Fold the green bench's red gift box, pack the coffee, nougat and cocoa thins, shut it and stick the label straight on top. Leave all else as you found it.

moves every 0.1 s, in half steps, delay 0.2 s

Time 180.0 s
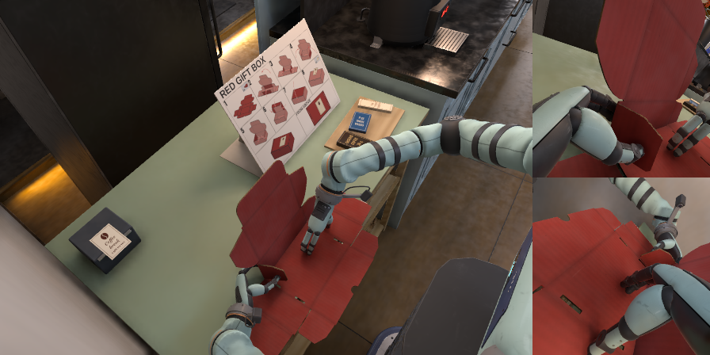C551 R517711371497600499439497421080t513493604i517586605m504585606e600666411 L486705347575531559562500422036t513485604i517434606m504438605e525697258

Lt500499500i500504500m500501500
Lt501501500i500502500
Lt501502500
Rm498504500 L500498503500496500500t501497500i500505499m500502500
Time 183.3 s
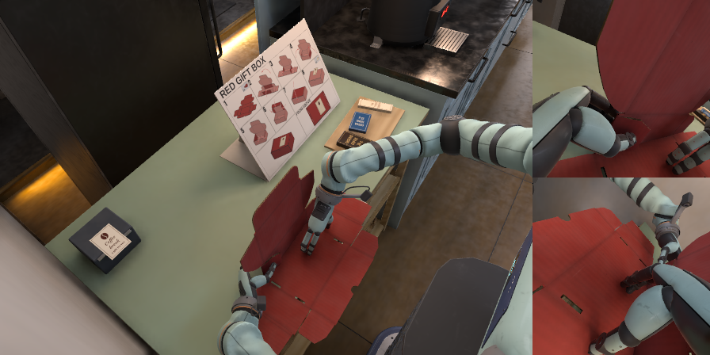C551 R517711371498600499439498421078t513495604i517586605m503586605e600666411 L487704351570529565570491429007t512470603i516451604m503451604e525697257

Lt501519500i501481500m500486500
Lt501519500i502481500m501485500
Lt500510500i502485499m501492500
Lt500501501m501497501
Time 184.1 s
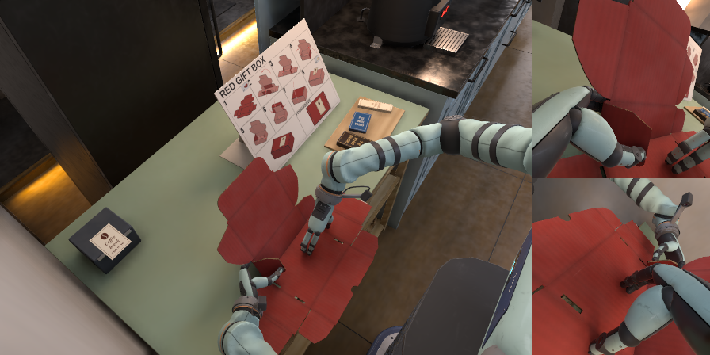C551 R517711371498600499439498421078t513495604i517586605m503586605e600666411 L487705351570529565570491429046t513489605i518427605m504434605e526697257

L490498490496500495500t500494499i500506500m500502500
L482500481494500492500t500493499i500507500m500503500
L477500475492500491500m500503500
L473498470494500489500t500500501i500503500
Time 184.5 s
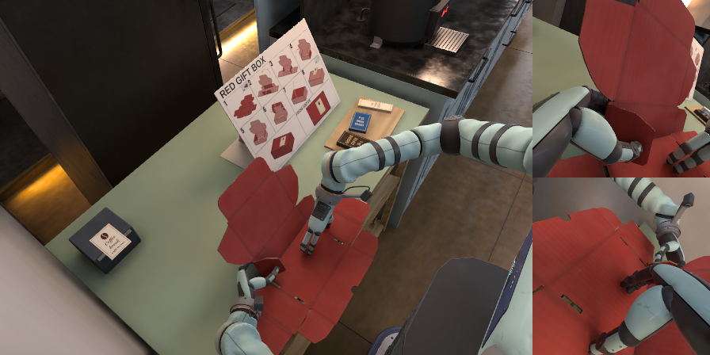C551 R517711371498600499439498421078t513495604i517586605m503586605e600665411 L486704351571529565569489429035t513482604i518432605m504436605e524697256

L472498466494500492500t500501500i500503499m500502500
L470498460497500497500t500509501i500499500m500496501
L467500454503500503500
L475500464
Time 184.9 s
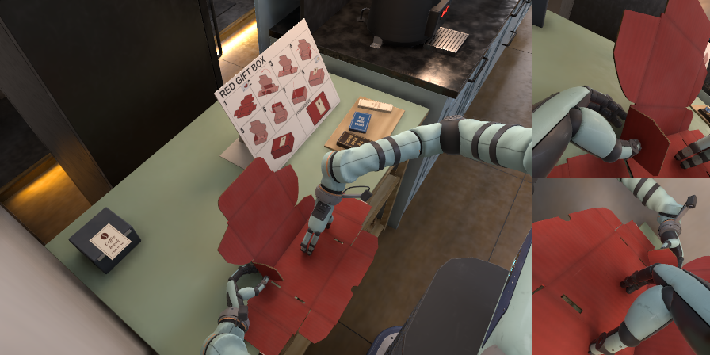C551 R517711371498600499439498421078t513495604i517586605m503586605e600665411 L480704343573527563568480430029t513479604i518436605m504439605e520694252

L490498485501500502500
hold
Rt501503500
hold
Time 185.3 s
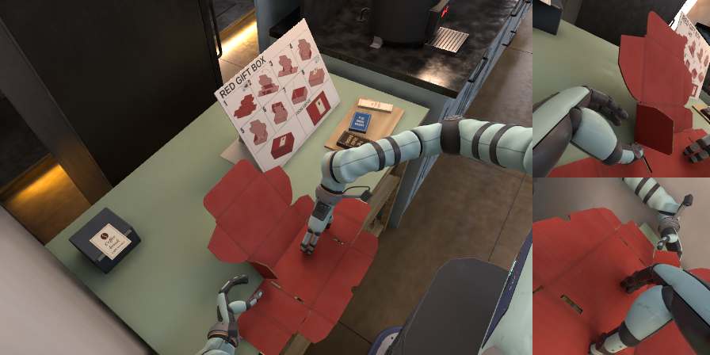C551 R517711371498600499439498421078t513495604i517586605m503586605e600666411 L476705337572528563569483429039t513486605i518435605m504434606e518693248

hold
hold
L497500500
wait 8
Rm498503501
Rm498503502
hold
hold
L527498467505492503500e547518472
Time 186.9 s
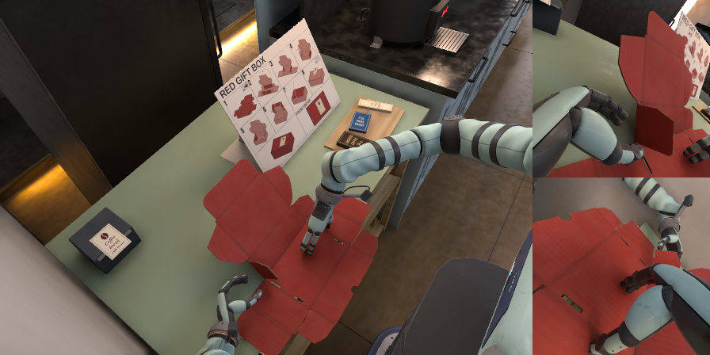C551 R517711371498600499439498421078t513496604i517586605m503586605e600665411 L476705338572528563569483429039t513487605i518435605m504434606e518693248

L557498434508484506500e594530441
L568496423509482508500e611526434
L568496423511482507500e615516441
Rm498503500 L567498424511482507500e620506450
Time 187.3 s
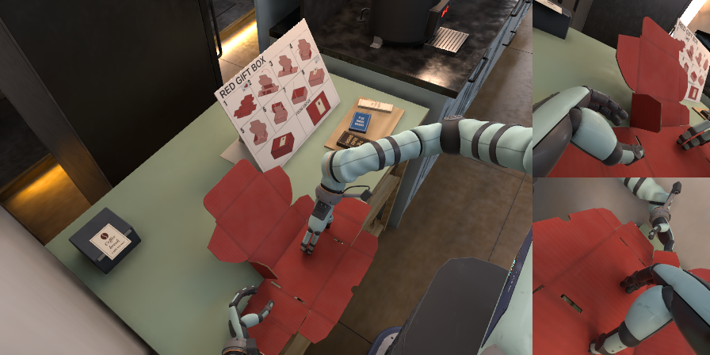C551 R517711371498600499439498421077t513496604i517586605m504586606e600666411 L483704329566528570575488435039t513487605i518435605m504434606e528697242

L568500425511482507500e621494455
L569502427511484507500e612480444
L569506427508484506500e603466436
L570514431504484502500e596454431
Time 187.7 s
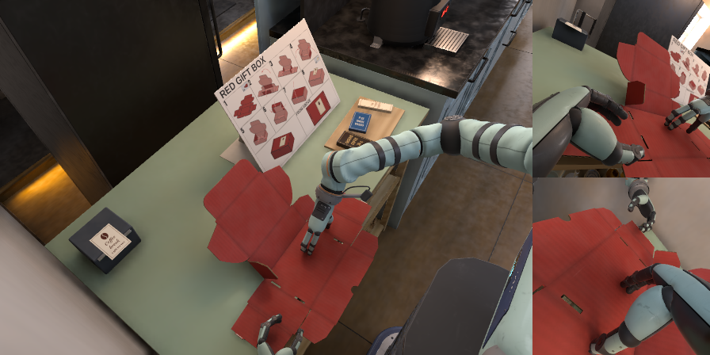C551 R517711371498600499439498421077t513496604i517586605m503586605e600665411 L498704313553526581584497446039t513487605i518435605m504434606e554698230

L567520440503486500500e587450446
L542514463502492499500e554468474
hold
hold
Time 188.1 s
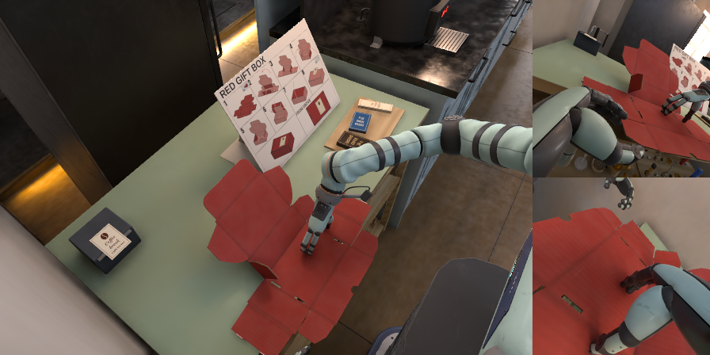C551 R517711371498600499439498421077t513496604i517586605m503586605e600665411 L511707300543525587590500456039t513487605i518435605m504434606e576689217

hold
hold
hold
Rm499503501
hold
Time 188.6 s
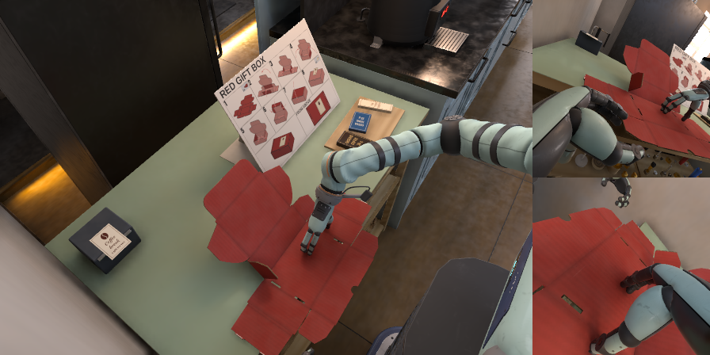C551 R517711371498600499439498421077t513496604i517586605m503586605e600665411 L513708298542524587590500456039t513487605i518435605m504434606e578688216

hold
hold
hold
hold
hold
hold
hold
hold
hold
Rm499503501
hold
Rt502501500
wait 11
Rm499503502
Rt501502500
hold
L500510500
Rt501501500 L503548503e493504501
Rm499503501 L507574512e484506500
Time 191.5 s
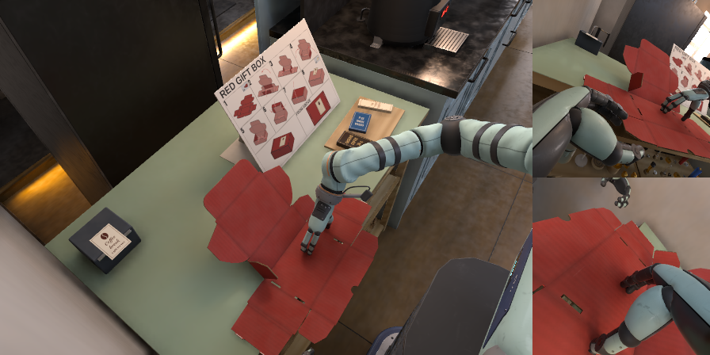C551 R517711371498600499439498421077t513496603i517586605m503586606e600666411 L513708299542524587590500456039t513487605i518435605m504434606e578688216

L524550535500498500500e496506508
Rm499503500 L540512558e505502506
L548492567e508500504
L546484565e500500500
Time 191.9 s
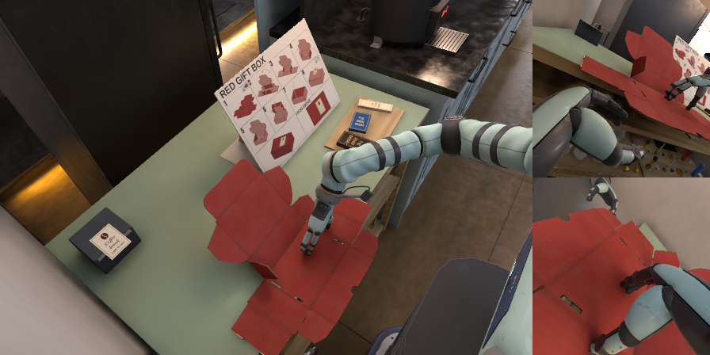C551 R517711371498600499439498421077t514496603i517586605m504585606e600666411 L517719304542524588590500457039t513487605i518435605m504434606e577689217

L539476553e495498494
L530468540
Rt500501500 L516462528
L506458523500502500500
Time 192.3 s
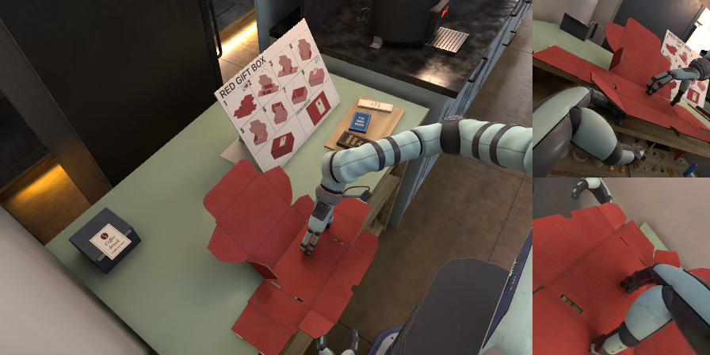C551 R517711371498600499439498421077t514496603i517586605m504586605e600666411 L526715317542524588590500457039t513487605i517434605m504434606e577689217

L500458528500504500500
L497460534501508502500i502499500
Rm499505501 L492466538500514503500
L486470540498518501500i502499500
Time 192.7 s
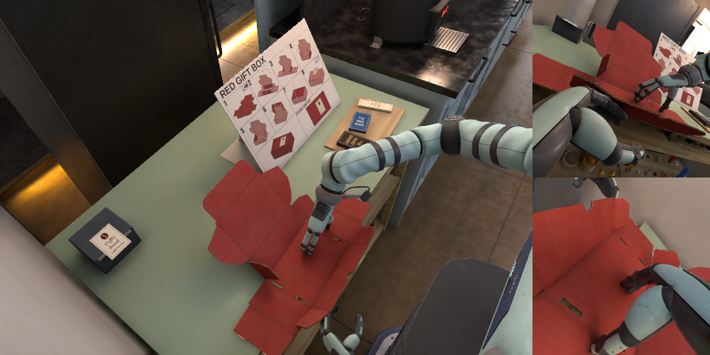C551 R517711371498600499439498421076t513496603i517586605m503584605e600666411 L528708322542524587590499457039t513487605i516435605m504434606e576689218

L481474539498518501500i502499500
L477478538497522503500i500499500e426524527
Rm502504501 L469478528489534509500i499500500e388516518
L467480517484540516500m500497499
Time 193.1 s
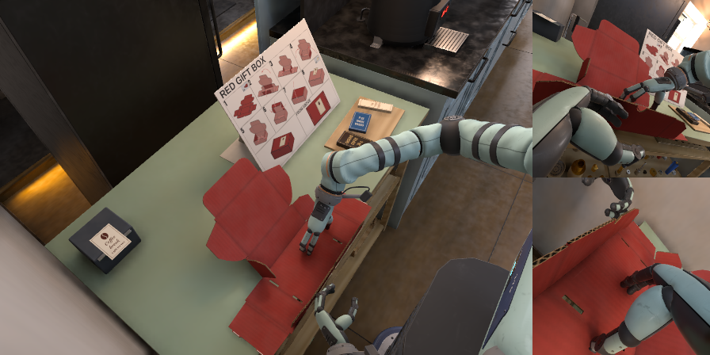C551 R517711371498600500438499421076t514497603i517586605m501586605e599665411 L526701331553525581584500445039t513487605i519434605m503436606e567694223

Rm503504501 L475488508489526512500
Rm503504501 L487494500
R497498497500500500500 L496498498500500500500m500497500
R499498498t500499500m504503501
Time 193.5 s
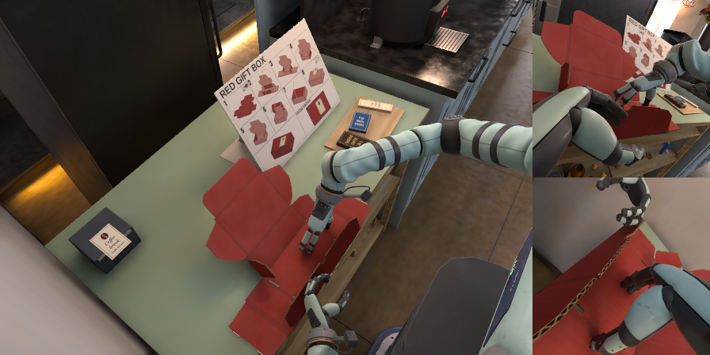C551 R517711371498600499438498421075t514499603i517586605m502587605e599665411 L523699334565533569573501431039t513487605i518434605m503435605e548696225

Rt500498500m502500500
Rm499497499
Rt500498500m498496499 Lm500500501
Rt500499500m498496499
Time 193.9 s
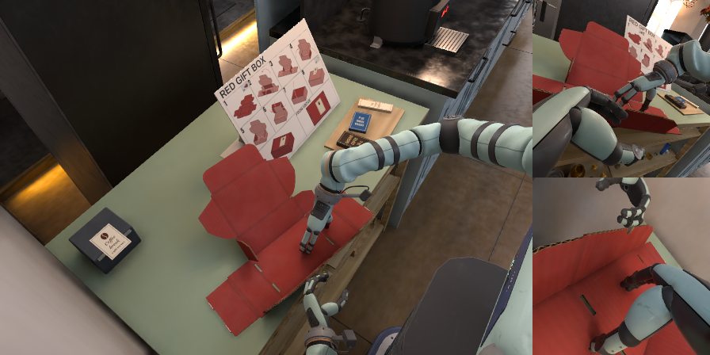C551 R517711371498600499438498421078t514497603i517586605m505590606e600665411 L522699334565533569573501431040t513487605i518434605m503433605e548696225

Rt500501500m499498500
Rt499500501 Lm500501500
Rt499498501
hold
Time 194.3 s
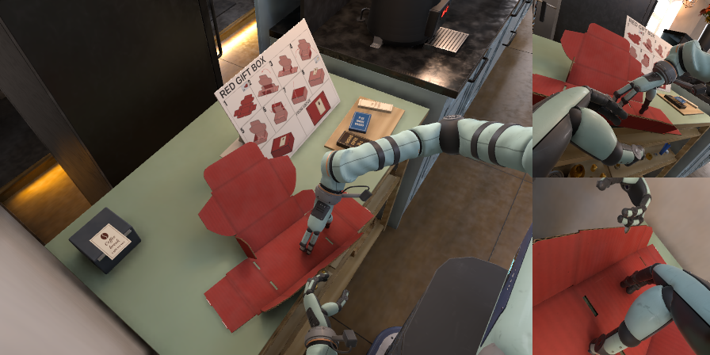C551 R517711371498600499438498421077t514496603i517586605m503585605e600665411 L522699334565533569573501431040t513487605i518434605m504433606e548696225

Rm500501500
R500500497t500499499
R502506496502500499500
R504514492502498496500
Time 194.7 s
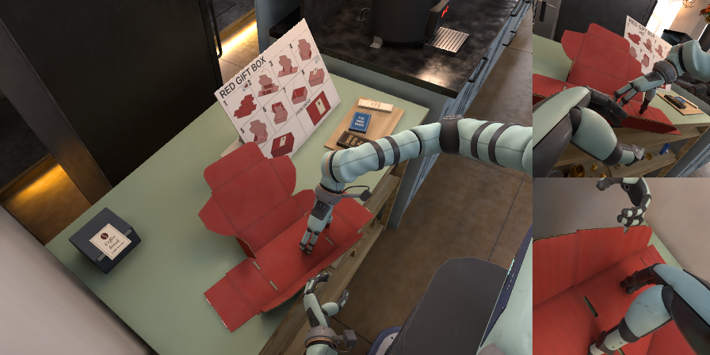C551 R517711371498600499438498421079t513494604i517586605m503585605e600665411 L522699334565533569573501431040t513487605i518434605m504434605e548696225

R504516492503498495500
Rt501502500m502501501
Rt501503501i501500500
Rt501504501m503502502
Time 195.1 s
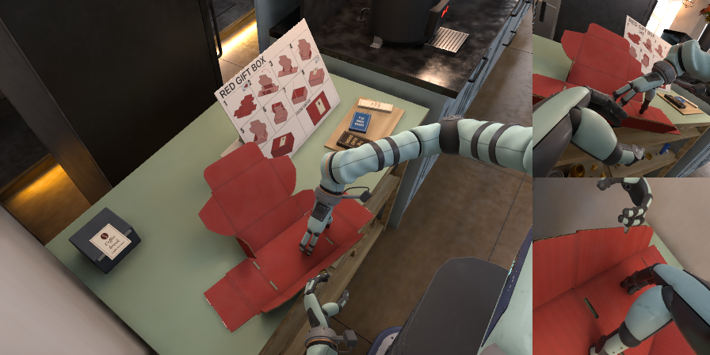C551 R517711371499600500439499421080t512493603i517586605m501585604e599665411 L522699334565533569573501431040t513487605i518434605m504434605e548696225

Rt501505501
Rt502505501m504502503
hold
Rm504502503
hold
Rm504503502
R505516496503498495500m505503502
Lm499500499
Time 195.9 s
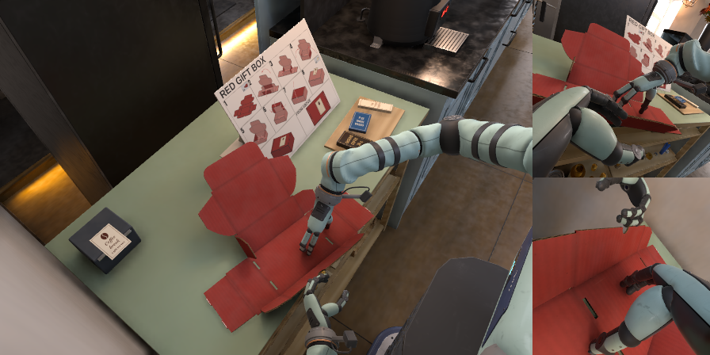C551 R517711371498600499438498421077t513496604i518586605m502584605e599665411 L522699334565533569573501431040t513487605i518434605m504435605e548696225

Rm505504501
R503508495
R503492495 Lm500498500
R503484495t500499500
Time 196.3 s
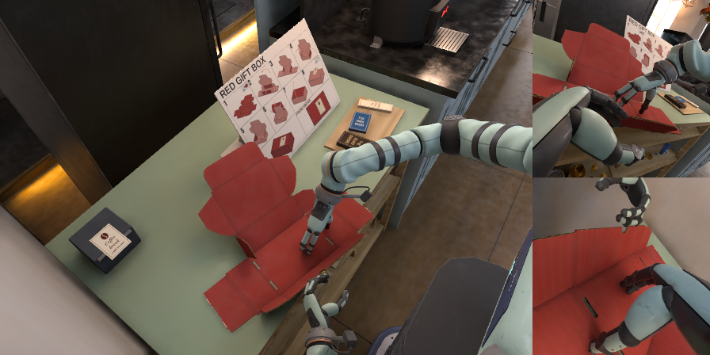C551 R517711371498600499438498422077t514496604i518586605m503585606e600666411 L522699334565533569573501431039t513487605i518434605m503436604e548696225

Rt499497500m500500499 Lm500498501
R500492497t499496500m497498499 L500498497
Rm496497499
hold
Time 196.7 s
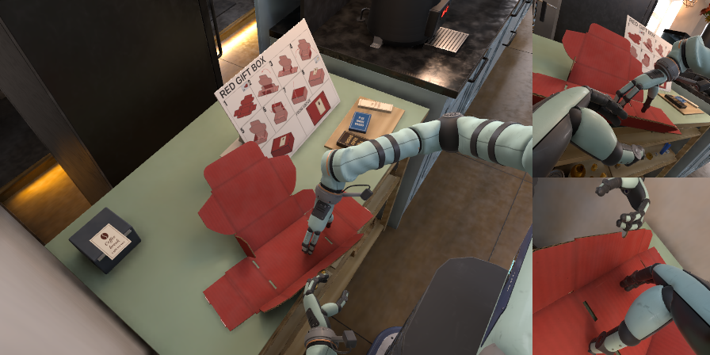C551 R517709371500600500439500421079t514496604i518586605m507588606e599664412 L522699334565533569573501431040t513487605i518434605m503434605e548696225

Lm500501500
hold
R499498496
hold
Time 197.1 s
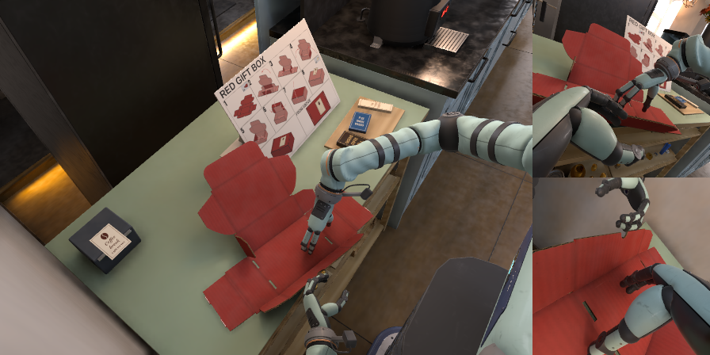C551 R517709371500600501439501421080t513493604i518586605m503586605e599664412 L522699334565533569573501431040t513487605i518434605m503434605e548696225

R499498496
hold
hold
B500499500
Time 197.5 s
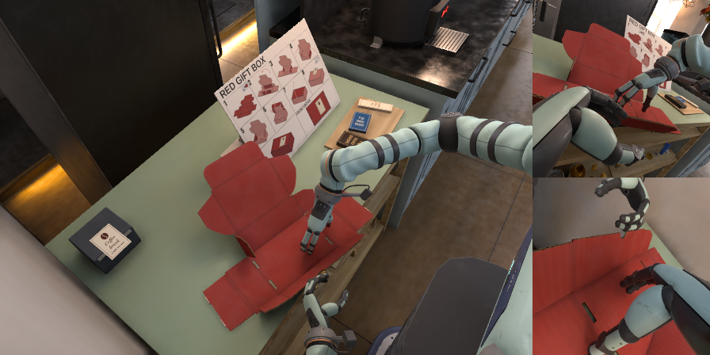C551 R517709370500600501439501421080t513493604i518586605m503586605e598664412 L522699334565533569573501431040t513487605i518434605m503435605e548696225

B499491501
B497480502
L507496505500500500500m500499500 B496474503
B497479502
hold
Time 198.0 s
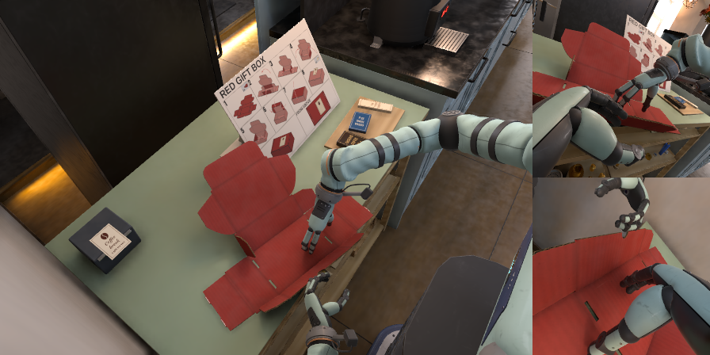C551 R519709372501600501439501421080t513493604i518586605m503586605e601664415 L524699335565532569573501432040t513487605i518434605m503435605e551696228

hold
hold
L496500493
hold
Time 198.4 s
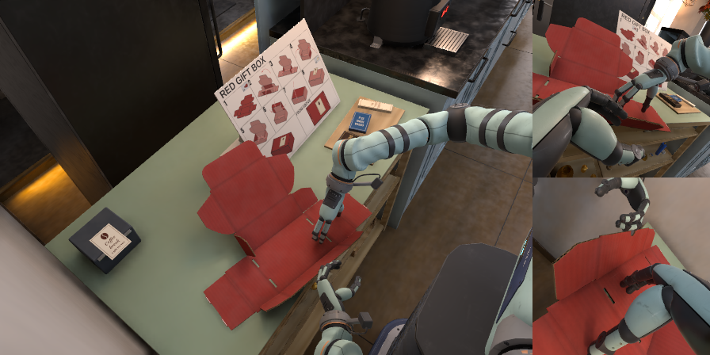C551 R524709377500600500439500421080t513493604i518586605m503586605e604664418 L529699341564533569573501432040t513487605i518434605m503434605e555696231

hold
hold
hold
hold
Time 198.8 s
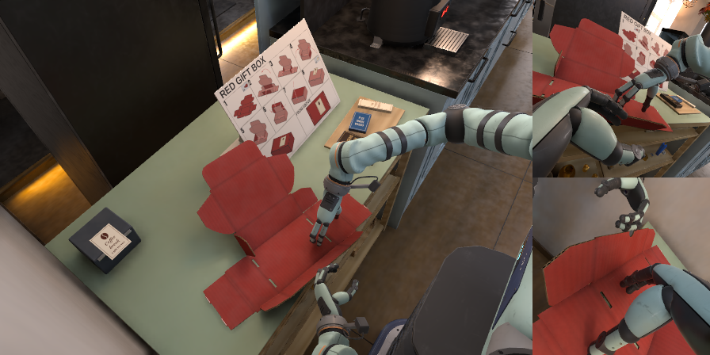C551 R523709376500600501439501421080t513493604i518586605m503586605e604664418 L529699340564533569573501432040t513487605i518434605m503434605e555696231

R475498498500516500500 L502510477503490497500
R450498500500534500500 L504522458505480496500
R446498501498536501500 L505524452506476495500
R452500498500532503500 L506524454506476495500
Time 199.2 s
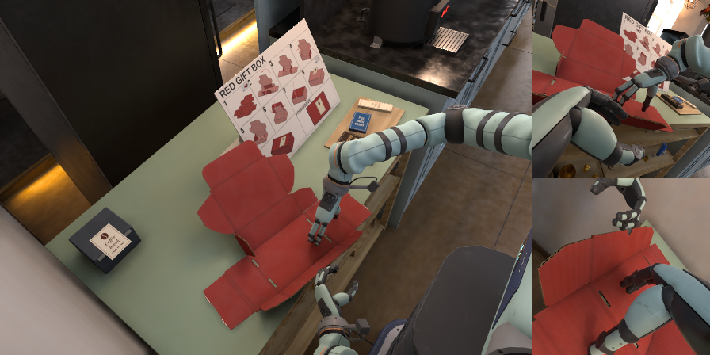C551 R522709376500600501438501422080t513493604i518586605m503586605e603664418 L528699339564532570574501433040t513487605i518434605m503434605e558696230

R472504497501520502500 L506526454506476495500
R492508499 L506524456506478495500
R500510500 L504514473503486497500
R503510500
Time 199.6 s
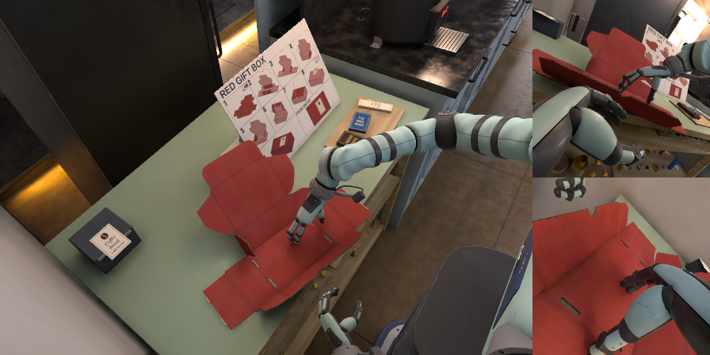C551 R511710376501600500420500440080t513493604i518586605m503586605e597665414 L529706328549526583586500449040t513487605i518434605m503434605e574691223

hold
R501508502
hold
Rm500500501 L500498500
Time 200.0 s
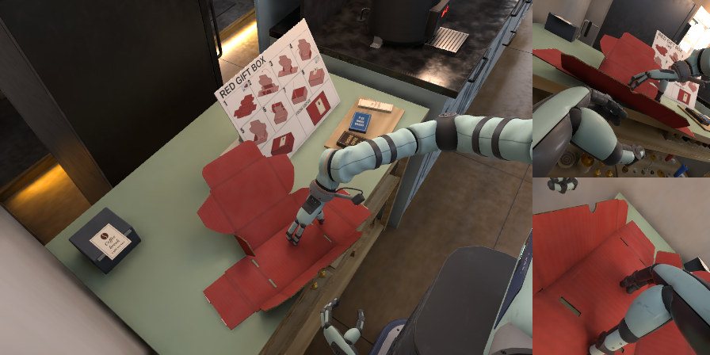C551 R511711376499600500420499440080t513493604i518586605m503586605e598666414 L529708325544524586589500454040t513487605i518434605m503434605e579690222

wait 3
L503496500
hold
Rm500500502
hold
hold
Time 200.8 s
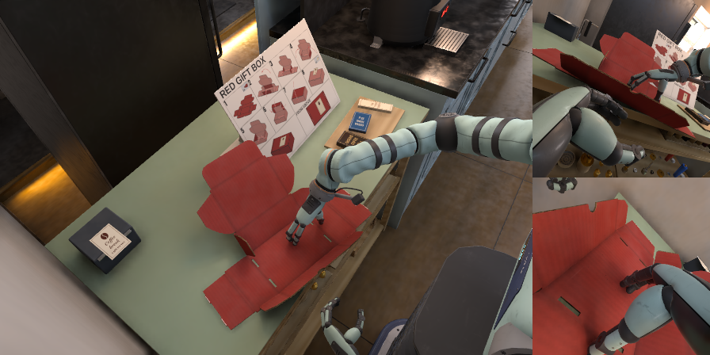C551 R511711376499600499420499440080t513493604i518586605m504586605e598666414 L529708325544524586589500454040t513487605i518434605m503434605e579690222

R513508497502490496500m500501501
R522508495502482496500
R525508490502478496500
R527508488502478496500t500500499m503497501
R528508490502478496500m503496501
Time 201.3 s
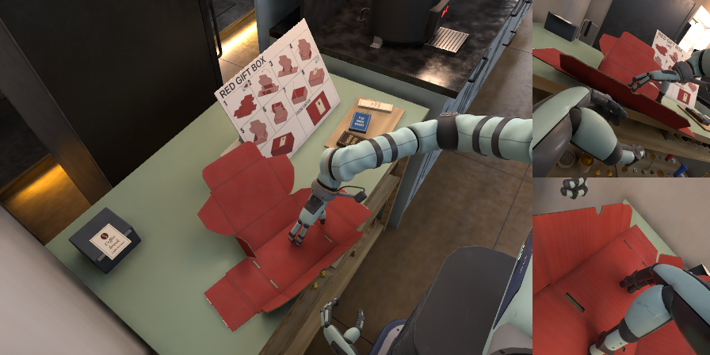C551 R513711376498600499425498434081t513494604i518586605m501589605e599666414 L529708325544524586589500454040t513487605i518434605m503434605e579690222

R525508492502478496500m503495501
R517508496502486496500t500501500m504494501 L500498500
Rt500502500m504493501
Rt501503500m504492501
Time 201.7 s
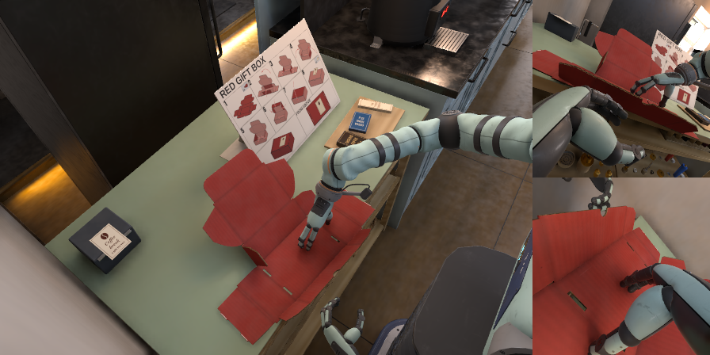C551 R517711374498600499435498424081t513494604i518586605m501590605e600665415 L529708325544524586589500454040t513487605i518434605m503434605e579690222

Rt501504501m504492502
R507506499503496497500m503491502
R510506500503492497500m503491502
R513508500500486497500m502490502
R516508500500484497500
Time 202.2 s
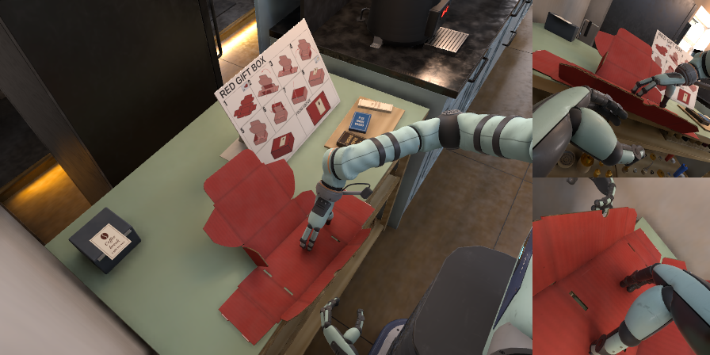C551 R518711374499600500436499423079t512496604i518586605m504589605e600665416 L529708325544524586589500454040t513487605i518434605m503434605e579690222

R517508502503486497500t502501500
R514508501503490497500
Rt503500500
Rt502500500m502493500
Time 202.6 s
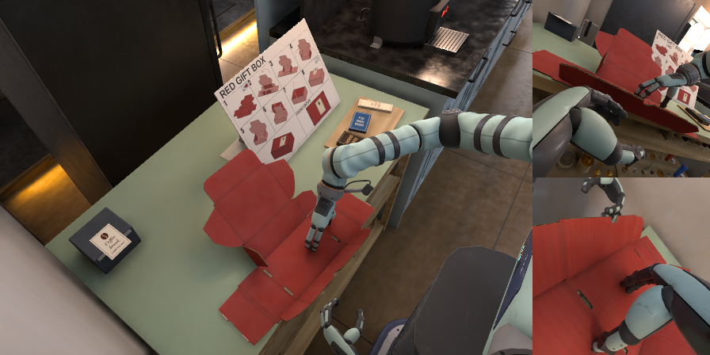C551 R520711374499600499444499417074t512499604i518586605m504586606e601665416 L529708325544524586589500454040t513487605i518434605m503434605e579690222

hold
hold
Rt502500500m501494501
hold
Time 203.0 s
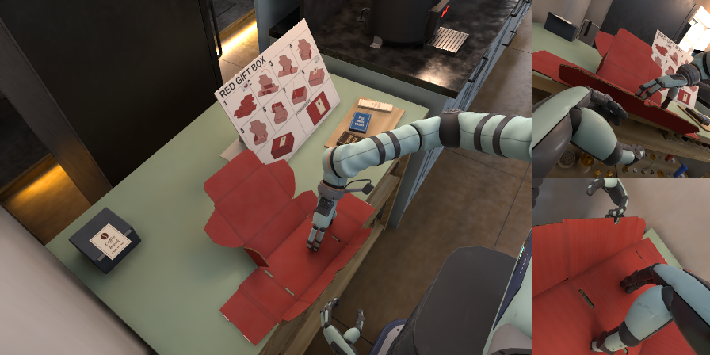C551 R520711374499600499446499416074t513498604i518586605m505584605e601665416 L529708325544524586589500454040t513487605i518434605m503434605e579690222

Rm500495501
Rt502499500
hold
R504508502m500495501
Rm500496501
Rt502500500
Rt501500500
Rm500497502
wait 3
Rm499497501
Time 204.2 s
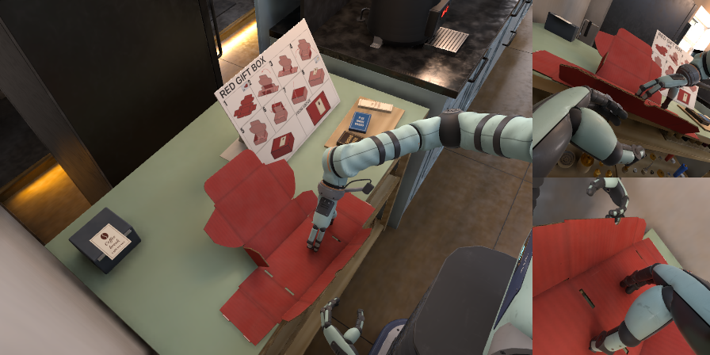C551 R520711374499600499446499416075t514498604i518586605m504585605e601665416 L529708325544524586589500454040t513487605i518434605m503434605e579690222

hold
hold
Rm499498501
Rt500501500
hold
hold
hold
Rm499498501
Rt499500500
Rm499499501
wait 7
Rm499500501
hold
Rt499500500
hold
hold
hold
R498498501503504497500 L485498497500506500500
R493488501503512497500 L471498496500512500500
R480488498502526499500t499497501 L463498497500514500500
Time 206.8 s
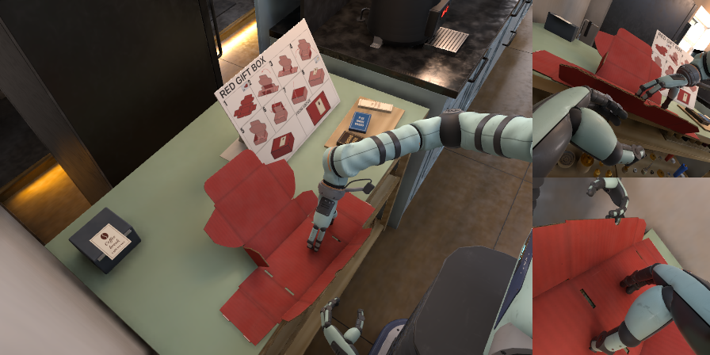C551 R521711374499600499446498416075t514498604i518586605m503585605e601665416 L529708325544524586589500454040t513487605i518434605m503434605e578690222

R475492498502536499500t500495500m501500499 L468498496500512500500
R485502497500526500500t500496500 L481496495501508502500
R497510497
R503514500
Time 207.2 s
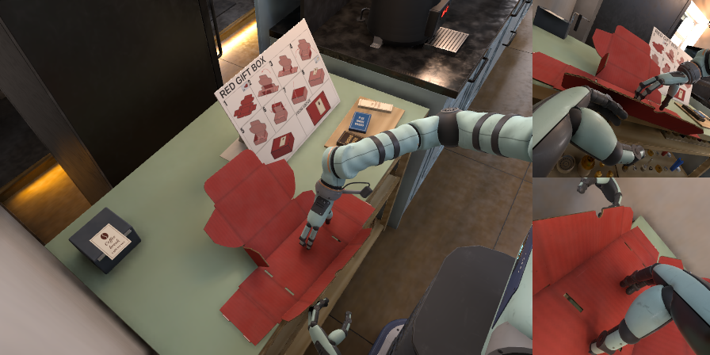C551 R516710374500600500432500427078t512495605i518586605m503585606e599664416 L522708324552524582584499446040t513487605i518434605m503434605e566691221

R503516500
hold
hold
hold
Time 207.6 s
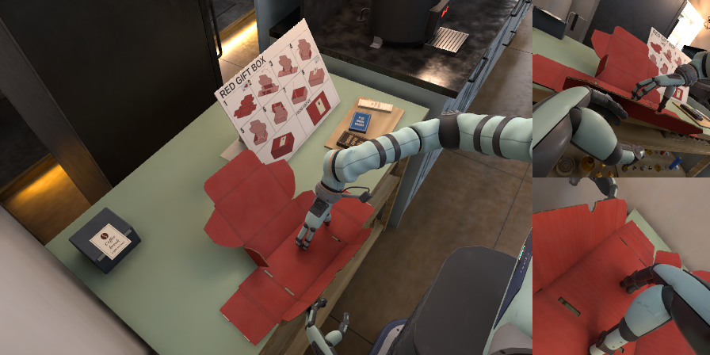C551 R516711374499600499429498430080t512493604i518586605m503585604e600665415 L521708324553524581583500445040t513487605i518434605m503434605e565691221

Ri499500500m500501502
Le511504507
Le530512524
Rm500502502 Le544518541
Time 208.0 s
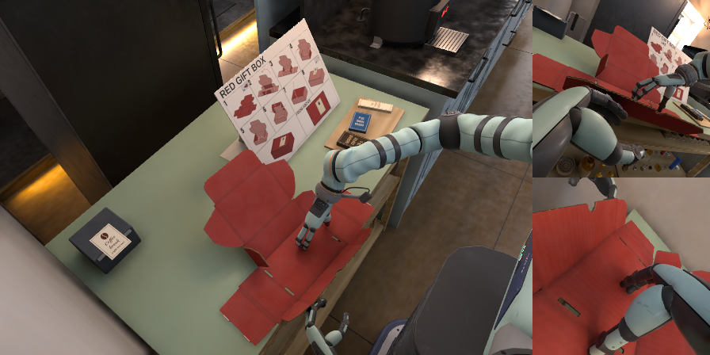C551 R516711373498600499429498430080t512492604i518585605m503585604e600666415 L521708324553524581583500445040t513487605i518434605m503434605e565691221

Rt501502501 Le549518550
Le547516554
Le532510541
L500498500
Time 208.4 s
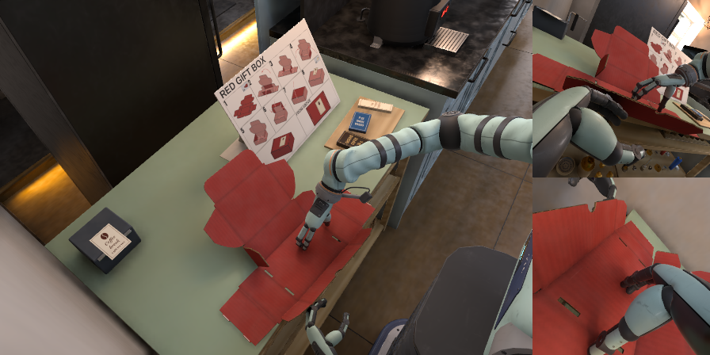C551 R516711373498600499429497430080t513493604i517586605m503585605e600666415 L521708324553524581584500445040t513487605i518434605m503434605e573694229

Rm500502501
hold
Rm500503501
hold
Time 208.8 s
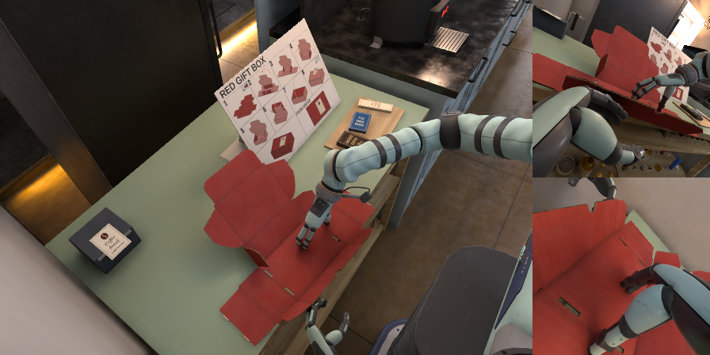C551 R516711374498600499429497430080t513493604i517586605m504585605e600666415 L521708324553524581584500445040t513487605i518434605m503434605e577695234

L497488513500502500500e481502493
L495474528499506498500e456504487
L492472535499512498500e441506494
L491474536500516500500
